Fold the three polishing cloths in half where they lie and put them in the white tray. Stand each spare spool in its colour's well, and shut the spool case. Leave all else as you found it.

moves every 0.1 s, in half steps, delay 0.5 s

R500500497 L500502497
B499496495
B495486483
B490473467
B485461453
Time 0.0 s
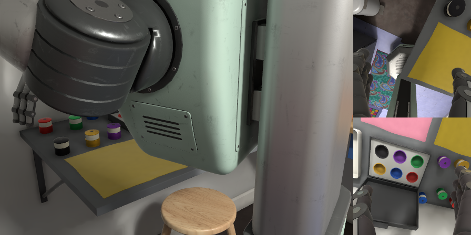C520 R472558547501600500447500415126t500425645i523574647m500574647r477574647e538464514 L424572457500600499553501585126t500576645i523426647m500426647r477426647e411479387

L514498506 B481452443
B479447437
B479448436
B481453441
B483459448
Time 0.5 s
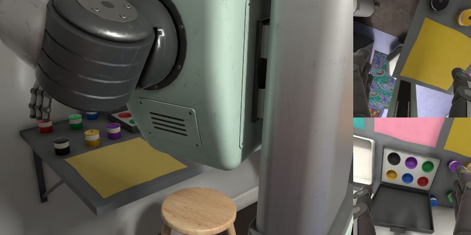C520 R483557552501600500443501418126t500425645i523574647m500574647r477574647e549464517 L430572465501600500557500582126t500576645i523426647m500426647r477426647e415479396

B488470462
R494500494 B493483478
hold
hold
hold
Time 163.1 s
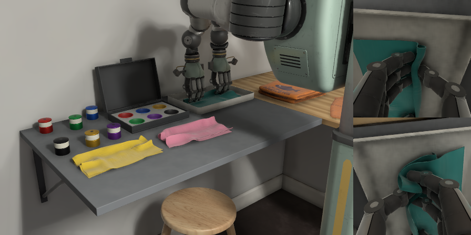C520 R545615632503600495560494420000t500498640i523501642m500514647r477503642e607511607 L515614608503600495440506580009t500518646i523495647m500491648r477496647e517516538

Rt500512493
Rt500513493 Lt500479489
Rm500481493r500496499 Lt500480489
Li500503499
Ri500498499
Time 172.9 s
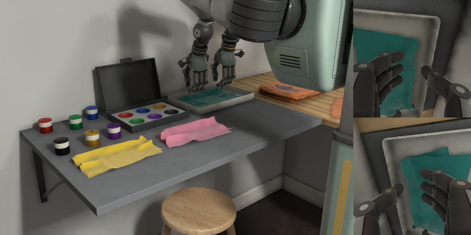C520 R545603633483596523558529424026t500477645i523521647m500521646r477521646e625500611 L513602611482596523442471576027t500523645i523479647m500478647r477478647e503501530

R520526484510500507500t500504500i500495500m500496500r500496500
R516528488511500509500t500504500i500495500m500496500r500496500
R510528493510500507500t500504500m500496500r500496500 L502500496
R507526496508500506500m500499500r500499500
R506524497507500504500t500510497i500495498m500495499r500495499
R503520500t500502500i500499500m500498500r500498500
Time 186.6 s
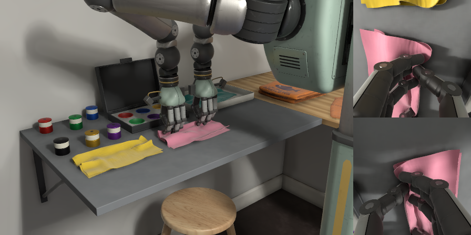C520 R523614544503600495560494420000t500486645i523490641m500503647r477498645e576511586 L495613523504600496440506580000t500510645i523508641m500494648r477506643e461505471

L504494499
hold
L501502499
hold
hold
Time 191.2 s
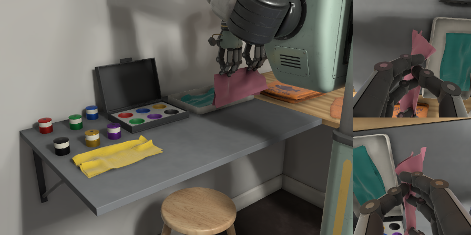C520 R572579592500600500560500420000t500486644i523490641m500504647r477496645e642484607 L544579573500600500440500580000t500509644i523509641m500494648r477507643e500480519

R497524506e479508504 L498524504
R497526508 L496524507
R494524511 L493522513
R491520517 L488520517
R484516524 L482516522
R478512529 L478512529
R475508535 L475508535
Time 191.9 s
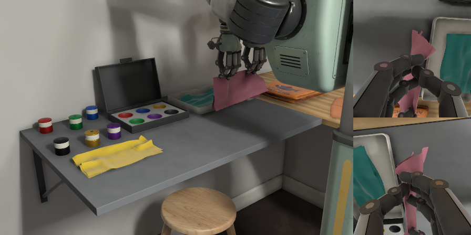C520 R571583593500600500560500420000t500486644i523490641m500504647r477496645e641485607 L543582573500600500440500580000t500509644i523509641m500494648r477507643e500481520

R474508539 L471508539
R471512542 L471512542e518516519
R469516543 L469518543e521520522
R469522546 L468522544e521528525
R471528542 L469526540e519536526
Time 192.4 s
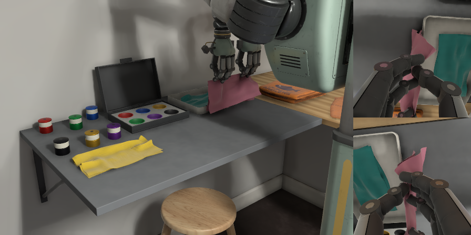C520 R566587600500600500560500420000t500486644i523490641m500504647r477496645e637487608 L538586580500600500440500580000t500509644i523509641m500494648r477507643e500485522

R471532542 L469530540e523538527
R474534539 L474534536e528540529
R475536538 L474538536e529548530
R475538535 L474540533e530550529
R477538533 L475538532
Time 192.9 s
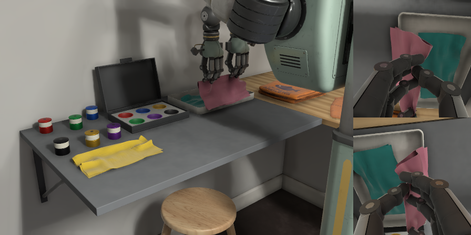C520 R557592612500600499560499420000t500486644i523490641m500504647r477495645e629490608 L529591592500600500440500580000t500509644i523509641m500494648r477507643e504488526

R481536529 L479536528
R484534526 L482534522e529564525
R485530522 L485530517e528570523
R488528517 L487528510
R493522513 L490524507
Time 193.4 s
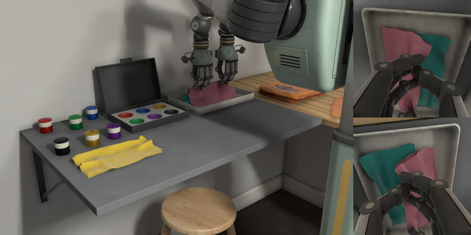C520 R550600622500600499560499420000t500486644i523490641m500504647r477495645e619496608 L522599602500600500440500580000t500509644i523509641m500494648r477507643e509497532

R497518508 L494520503
R498512507 L497514500
L499508496
R504504499
hold
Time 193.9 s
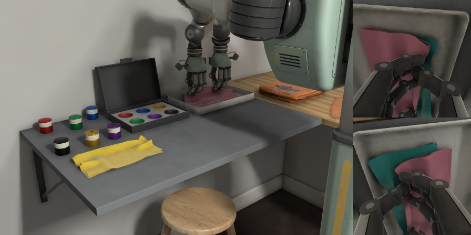C520 R544610629500600499560499420000t500486644i523490641m500504647r477495645e611502607 L516608610500600500440500580000t500509644i523509641m500494648r477507643e514508536

L502502490499498499500
hold
hold
R500502503504500502500 L499504496503500503500
R497502508507500504500 L496506498506500506500
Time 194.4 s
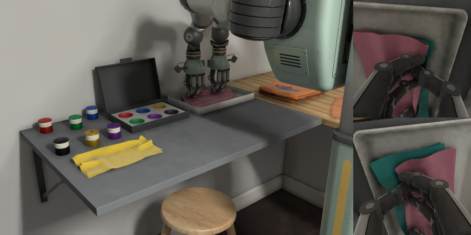C520 R543612631500600500560500420000t500486644i523490641m500504647r477495645e608504607 L515610611500600500440500580000t500509644i523509641m500494648r477507643e517512538

R496502510510500507500 L494504500508500509500
R497502508511500509500 L496502501511500509500
R500500506511502509500 L499502501511500509500
R500500503510502507500 L497502500510498507500
R503502500506500506500 L500500500507498504500
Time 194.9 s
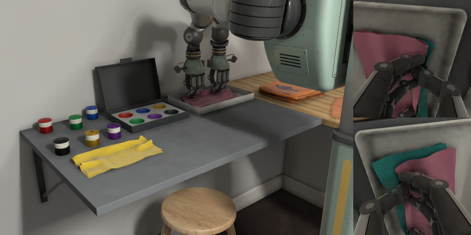C520 R543612631499600502560502420000t500486644i523490641m500504647r477495645e609504607 L515611612499600501440498580000t500509644i523509641m500494648r477507643e516512537

hold
hold
hold
hold
hold
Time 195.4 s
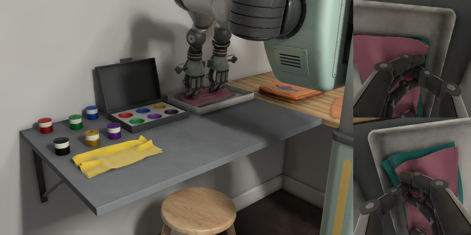C520 R541612634493599510560513421000t500486644i523490641m500504647r477495645e612504608 L513611614492599510441488579000t500509644i523509641m500494649r477507643e512510536

L502502493
L500502492
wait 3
R504500499506500503500t500520490i500501501m500487494r500495497 L500502494504500504500t500482490i500498501m500517492r500502498
R503500500510500507500t500509495i500512503m500498497r500507500 L502500496510500507500t500493496i500487504m500505496r500490502
R503498500510500507500t500497500i500522505m500511499r500520502 L502498496510500507500t500507500i500477505m500491498r500483502
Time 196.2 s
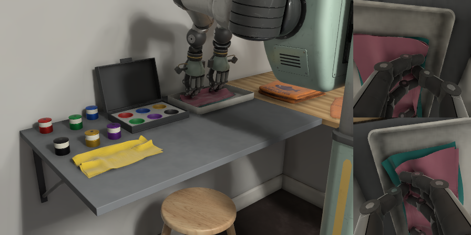C520 R541612633491599511560514421000t500486644i523490641m500504647r477495645e613504609 L513611614492599511440486579000t500509644i523509641m500494649r477507643e511509535

R503498500508500506500t500492501i500526504m500512499r500516501 L500498497508500506500t500513501i500481504m500488498r500480503
R501498501508500506500t500489502i500520503m500516500r500518502 L501498499508500506500t500515502i500483502m500487499r500482502
R501496501508500506500t500492501m500510500 L503496500508500506500t500510501i500489501m500492500r500487501
R501494501506500506500t500496500i500505500m500505500 L501496501t500504500m500497500
R500494503504500504500t500499500m500501500 L499494501503500503500t500501500
R500490503r500501500 L499490501503500503500
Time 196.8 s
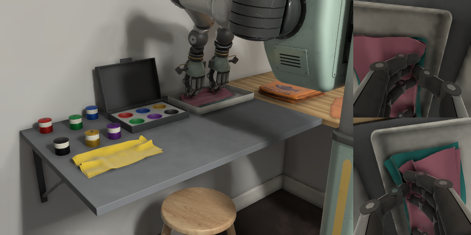C520 R541612634488598516559520422001t500488643i523500644m500507647r477502645e616504609 L513611614488598516441480578000t500509643i523498644m500491647r477499644e508508534

R500486500 L499486501
R501482499497500497500 L501482499497500497500
R503478497493500496500 L503478494493500496500
R506470492490500493500 L507472490492500494500
R512468486489500491500 L512468483489500491500
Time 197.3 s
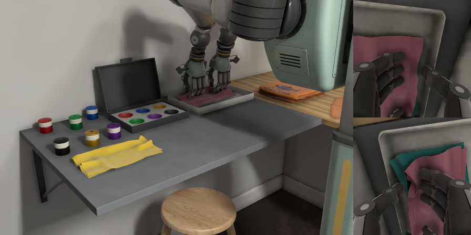C520 R540610635483596522558528423025t500478645i523520647m500520646r477520647e619503610 L512609615484596521442473577024t500522645i523480646m500480646r477480646e507506533

R518468478488500490500e478482488 L516468476488500490500
R523472472486502491500 L522472471486500491500
R528476465486502491500 L526476464486500491500
R531482463489500491500 L529482461489500491500
R519490476494500494500 L519492474493500496500
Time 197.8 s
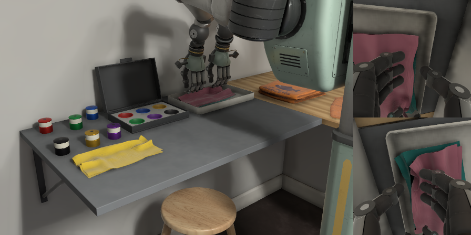C520 R540604635486597518559523422025t500478645i523520646m500520646r477520647e618500609 L512604615486597518442477578024t500522645i523480646m500480646r477480646e507503532

R507498490497500497500 L507498487496500498500
hold
hold
hold
hold
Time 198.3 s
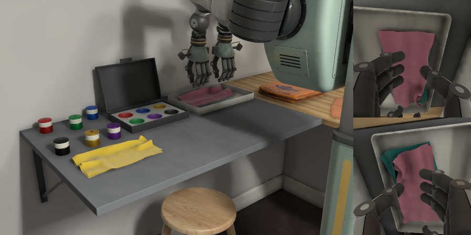C520 R546597627495600507560509420025t500478645i523520646m500520646r477520647e619494608 L518596607495600507440491580024t500522645i523480646m500480646r477480646e506499531

R506500489501500501500t500496500i500504500m500503500r500504500 L505502487501500501500t500504500i500496500m500496500r500496500
R509500478t500493500i500507500m500507500r500507500 L508500476t500507500i500492500m500493500r500493500
R511498468503500503500t500491500i500508500m500508500r500508500 L508498465503498503500t500508500i500492500m500492500r500492500
R511498459506500503500t500494500i500506500 L510498455504498504500t500506500m500494500
R511500448506500503500 L508500445506500503500
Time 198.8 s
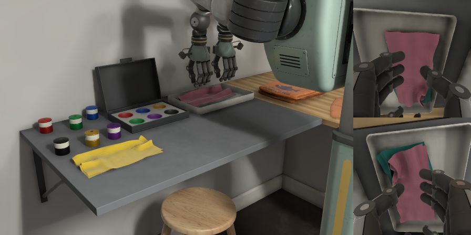C520 R547597626496600506560507420025t500478645i523520646m500520646r477520647e619494608 L519596606496600506440493580024t500522645i523480646m500480646r477480646e507498531

R509500437504500504500 L506500436506500503500
R505500429504500504500t500499500 L502500429504500504500
R503502425504500504500 L501500422504500504500
R502502421506500503500e470498492 L498502416504500504500
R499504418506500503500e462496489 L495504414504500504500
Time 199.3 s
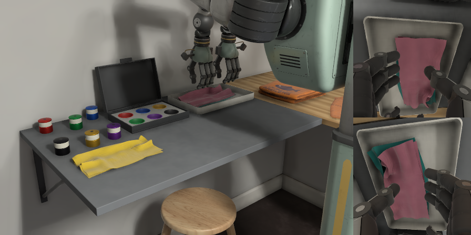C520 R548596618494599509560511421040t500470645i523528647m500528646r477528647e622493608 L520595598493599509440489579040t500529645i523472647m500472647r477472646e501496527

R495502422504500504500 L492502419504500504500
R493504426503500503500 L492502425503500503500
R496504440503500503500 L493504438501500501500
R497504453 L494504450501500501500
R499502473 L499502473
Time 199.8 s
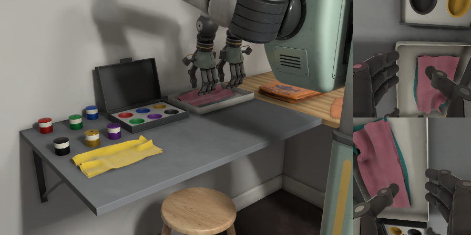C520 R549596599490599514559517421042t500469645i523529647m500529646r477529647e621492608 L520595578490599514441483579042t500530645i523471647m500471647r477471646e488493515

R503502492500500500500 L503502492
R504502499
hold
hold
hold
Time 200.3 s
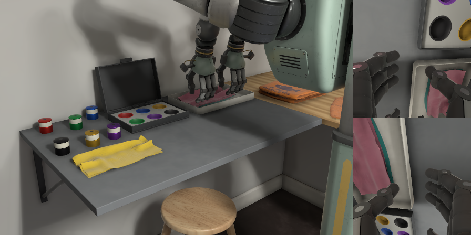C520 R547596583487598517559521422042t500469645i523529647m500529646r477529647e612491605 L517596561488598517441479578042t500530645i523471647m500471647r477471646e479492505

L506500500
hold
hold
hold
B500501500
B500503500
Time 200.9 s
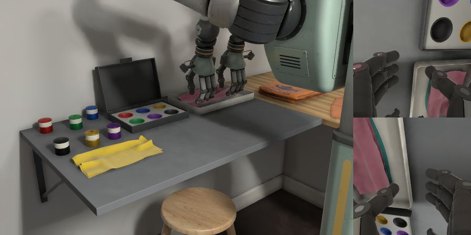C520 R547596582487598517559521422042t500469645i523529647m500529646r477529647e612491604 L517596560488598517441479578042t500530645i523471647m500471647r477471646e478492504

B499506500
B499506500
B500504500
hold
L506502503
hold
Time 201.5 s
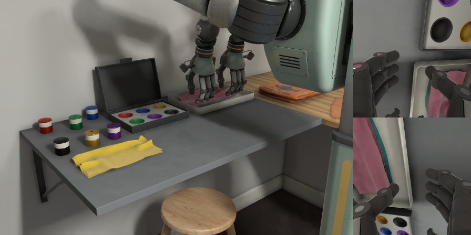C520 R546596582487598517559521422042t500469645i523529647m500529646r477529647e611491604 L517596560488598516441479578042t500530645i523471647m500471647r477471646e478492504

hold
hold
hold
hold
hold
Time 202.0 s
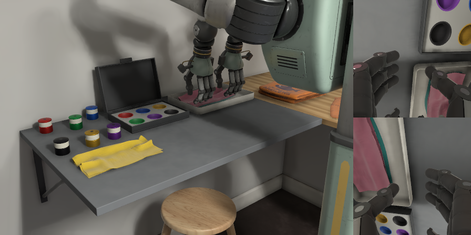C520 R545596581488598517559521422042t500469645i523529647m500529646r477529647e610491603 L515596559488598516441479578042t500530645i523471647m500471647r477471646e477492503

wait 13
B497500500
B486500500
B471500500
B459500501
B458500501
B472500501
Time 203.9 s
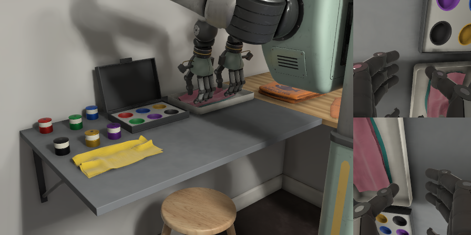C520 R545596581487598517559521422042t500469645i523529647m500529646r477529647e610491603 L515596559488598517441479578042t500530645i523471647m500471647r477471646e477492503

B491501500
B504506500
B507515500
L496502498 B504525500
B501534500
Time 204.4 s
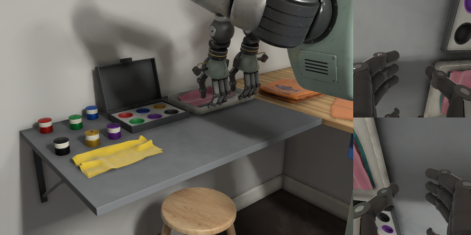C520 R556595567487598517559521422042t500469645i523529647m500529646r477529647e619491591 L526595546487598517441479578042t500531645i523471647m500471647r477471646e486493491

B499542501
B499550501
B500554500
B500561500
B500564500
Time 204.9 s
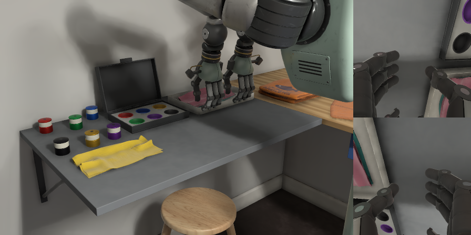C520 R549597564488598516559520422042t500469645i523529647m500529646r477529647e615492586 L520596542488598516441480578042t500531645i523471647m500471647r477471646e482493486

B500568501
B500568501
B500568500
B501567500
B501564500
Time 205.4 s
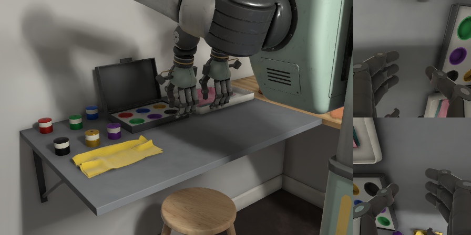C520 R529597547487598516559521422042t500469645i523529647m500529646r477529647e593492569 L499596526488598516441480578042t500531645i523471647m500471647r477471646e460493469

B500561501
B500555501
B500548501
B500543500
B500533500
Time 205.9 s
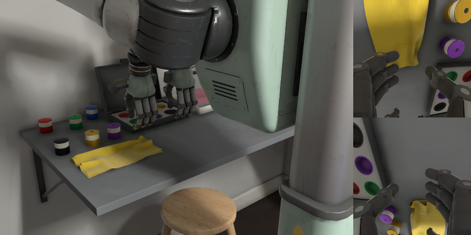C520 R496596522487598517559521422042t500469645i523529647m500529646r477529647e563492547 L466596501488598516441479578042t500531645i523471647m500471647r477471646e431493446

B500526500
B500516500
B500507500
hold
hold
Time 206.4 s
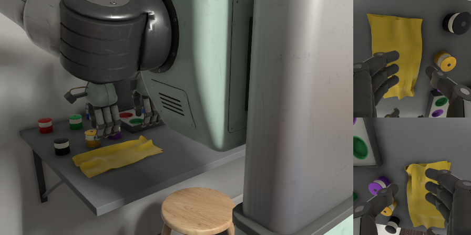C520 R474596505488598517559521422042t500469645i523529647m500529646r477529647e540492529 L444596484488598517441479578042t500531645i523471647m500471647r477471646e407493429

hold
hold
R500500497
hold
hold
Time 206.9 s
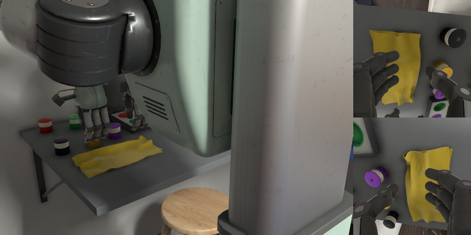C520 R470596502487598516559521422042t500469645i523529647m500529646r477529647e533492524 L440596480488598516441479578042t500531645i523471647m500471647r477471646e401493424

R500506503 L499506501
R496512507500502500500 L494512506501502501500
R493516510501502501500 L491518508
R490520512 L490520510
R490524512 L490524512
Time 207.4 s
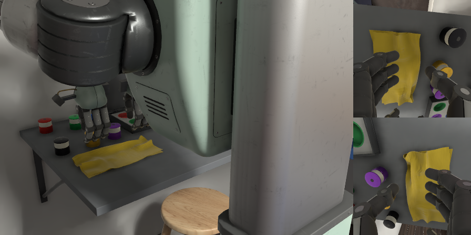C520 R469596502487598516559521422042t500469645i523529647m500529646r477529647e534492524 L440596480488598516441479578042t500531645i523471647m500471647r477471646e401493424

R490528512503500500500 L490530512501500501500
R490530512 L490532510
R491530511501500501500 L491530508503500500500
R493530510 L494530508503500500500
R496530507501500501500 L496530507
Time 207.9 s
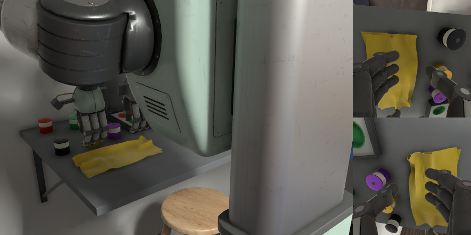C520 R467600505487598517558521422042t500469645i523529647m500529646r477529647e533494525 L438600482487598517442479578042t500531645i523471647m500471647r477471646e401495425

R496528504 L496528504501500501500
R497526503501500501500 L497524503
R499522501 L499520501501500501500
R500516500501500501500 L500516500
R501508499 L501510499
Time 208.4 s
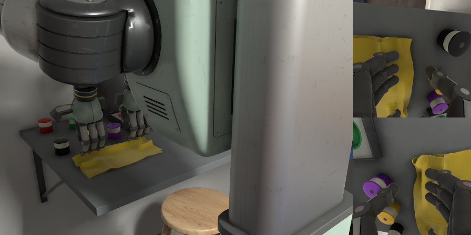C520 R465607508487597518558523422042t500469645i523529647m500529646r477529647e530499525 L435607485487597518442477578042t500531645i523471647m500471647r477471646e401501426

hold
hold
Li500499500
hold
hold
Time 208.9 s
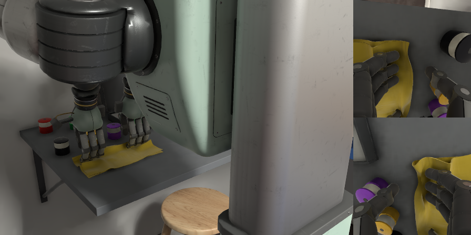C520 R464613509486597519558524422042t500469645i523529646m500529646r477529647e528504526 L434613487486597519442476578042t500531645i523471647m500471647r477471646e401505428

R500502500i500501501 L499500499
Li500498501
L499502499
Li500499500
hold
Ri500501500
R500502497500500500500 L501502499
R502504496497500497500 L503502497499500499500
R503504494493500496500 L504504493494500494500
R506504492492500494500 L507504490490500493500
R509504489490500493500 L509504489489500491500i500499501
R510504488487500493500 L510506488489500491500
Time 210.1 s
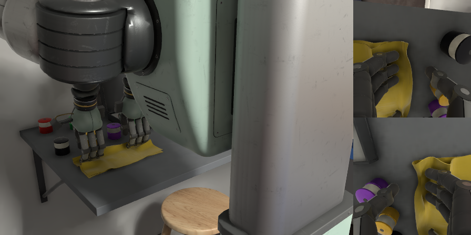C520 R464613509486597519558524422042t500469645i523529647m500529646r477529647e528504526 L434613486486597519442476578042t500531645i523471646m500471647r477471646e401505428

R509506489486500491500e500498500 L509506489488500490500
R509506489488500490500 L510506488486500491500
R509506489488500490500i500502501 L509506489486500491500e505502509
R507506490488500490500r500501500 L506506492488500490500i500496501e508498509
R504506493489500491500 L504508493489500491500e507500507
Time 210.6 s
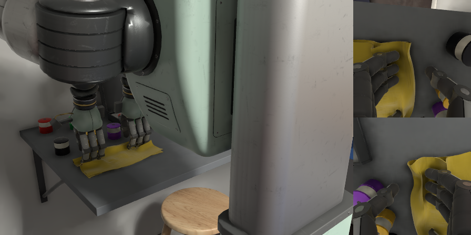C520 R465614508491599513559516421042t500469645i523529647m500529646r477529647e528505526 L435614485491599513441484579042t500531645i523471646m500471646r477471646e401506428

R503506494490500493500 L504506496490500493500i500495501e503508506
R502504496493500496500 L504506496494500494500i500494501
R503504497496500498500 L504506496497500497500i500494501
Ri500500499 L503506497
hold
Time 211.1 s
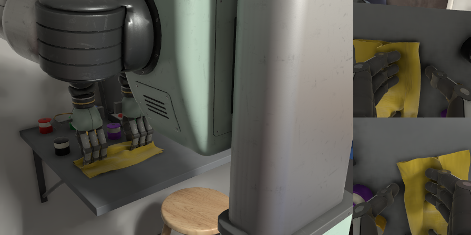C520 R467615505499600502560502420042t500469645i523529647m500529646r477528647e527505525 L437615482499600501440498580042t500531645i523473646m500471646r477471646e402506429

Rt500501500 Li500499500
hold
Li500500499
Rt500502500 Lt500498500i500501499
hold
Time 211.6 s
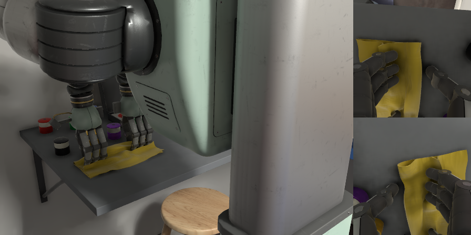C520 R467615504503600496559495420043t500468645i523530647m500529646r477529647e527506525 L438615482503600496440505580043t500532645i523469647m500471646r477471646e402507430

Rt500504500i500497500m500497500r500497500 Lt500497500i500503500m500503500r500502500
Rt500505500i500496500m500496500r500495500 Lt500495500i500504500m500505500r500504500
Rt500505500i500496500m500496500r500495500 L501506499i500504500
Rt500506500i500496500m500496500r500495500 Li500505500m500505500r500504500
Ri500496500m500496500r500495500 Lt500495500i500504500m500505500r500504500
R503506497t500506499i500496500m500496500r500495500 Lt500495500i500504500m500505500r500504500
Rt500506499i500496500m500496500r500495500 Li500504500m500505500r500504500
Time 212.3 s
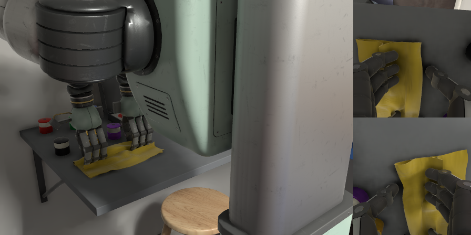C520 R467615504503600496559495420041t500469645i523528646m500527646r477528647e527506525 L437615482503600496440505580041t500531645i523470646m500472646r477472646e402507430

Rt500506499i500496500m500496500r500495500 Lt500494499i500504500m500505500r500504500
Ri500496500m500496500r500495500 Lt500494499i500504500m500505500r500504500
Rt500505500i500496500m500496500r500495500 Li500504500m500505500r500504500
Rt500505500i500496500m500496500r500495500 Lt500495500i500504500m500505500r500504500
Rt500505500i500496500m500496500r500495500 Lt500495500i500504500m500505500r500504500
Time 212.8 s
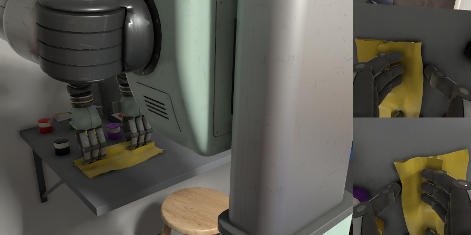C520 R467615505503600496559495420032t500472645i523522646m500521646r477520647e527506525 L437615482503600496440505580032t500530645i523476646m500480646r477478646e402507430

Rt500506500i500496501m500496501r500495500 Lt500495500i500504500m500505500r500504500
Ri500496501m500496501r500495500 Lt500494500i500504500m500505500r500504501
Rt500506499i500495500m500495500r500494500 Li500505500m500505500r500504500
Rt500507499i500494499m500494499r500494499 Lt500494499i500505500m500505500r500505500
Rt500507499i500494499m500494499r500494499 Lt500493499i500505500m500505500r500505500
